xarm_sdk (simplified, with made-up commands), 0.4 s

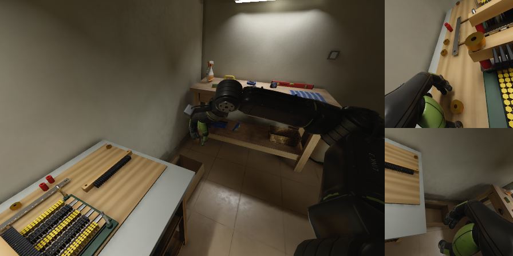R 467 -284 262, -1 0 -100, 100 0 -1, 30, tips 15 24 124, 24 69 125, 6 69 125, -10 40 66, -21 39 59. L 503 568 43, 0 0 -100, -91 40 0, 62, tips 15 -8 124, 24 -85 125, 6 -85 125, -10 -40 66, -21 -39 60. Base. Camera 100 -43 590, 73 -42 -54, -50 -87 0
right.set_servo_cartesian([467.0, -283.5, 262.2, -179.6, 0.1, 90.0])
right.set_gripper_position(265)
right.move_thumb(15.0, 24.1, 124.2)
right.move_index(23.8, 68.9, 125.0)
right.move_middle(6.4, 69.2, 125.4)
right.move_ring(-9.6, 40.2, 66.3)
right.move_little(-21.3, 38.8, 59.2)
left.set_servo_cartesian([502.8, 567.9, 43.2, 179.8, 0.1, -113.8])
left.set_gripper_position(553)
left.move_thumb(15.1, -7.9, 124.1)
left.move_index(23.8, -85.2, 125.1)
left.move_middle(6.2, -85.4, 125.2)
left.move_ring(-9.6, -39.9, 65.9)
left.move_little(-21.0, -38.9, 59.5)
base.move(0.0, 0.0, 0.0)

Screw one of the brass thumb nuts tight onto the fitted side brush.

right.set_servo_cartesian([467.1, -283.5, 262.1, -179.7, 0.1, 90.0])
right.set_gripper_position(266)
right.move_thumb(15.5, 24.6, 124.1)
right.move_index(23.7, 69.0, 125.0)
right.move_middle(6.4, 69.3, 125.3)
right.move_ring(-9.7, 40.2, 66.5)
right.move_little(-21.1, 38.7, 59.2)
left.set_servo_cartesian([502.1, 567.5, 41.6, 179.8, 0.1, -113.8])
left.set_gripper_position(441)
left.move_thumb(15.2, -13.9, 124.2)
left.move_index(23.8, -78.8, 125.2)
left.move_middle(6.2, -80.0, 125.3)
left.move_ring(-9.6, -40.0, 65.9)
left.move_little(-20.9, -39.3, 59.4)
